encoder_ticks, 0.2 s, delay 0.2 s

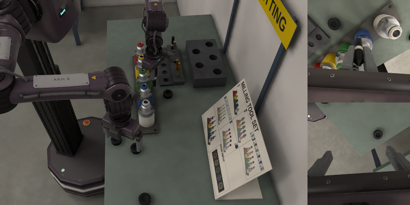R joints 97 67 -107 101 -79 1 45, 454 -360 310, -1 0 -100, 98 -20 -1, 110. L joints 83 18 -105 89 -73 -7 -42, 457 42 230, 0 0 -100, -38 -92 0, 17. Torso joints 921. Base. Camera 696 -850 1174, -17 61 -78, 97 25 -1
3153,2810,825,3194,1148,2057,2560,110,2990,2253,859,3058,1217,1970,1572,17,921,0,0,2048

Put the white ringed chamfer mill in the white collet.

3157,2810,827,3197,1143,2058,2564,110,3020,2083,839,2965,1221,2023,1621,0,918,0,0,2048
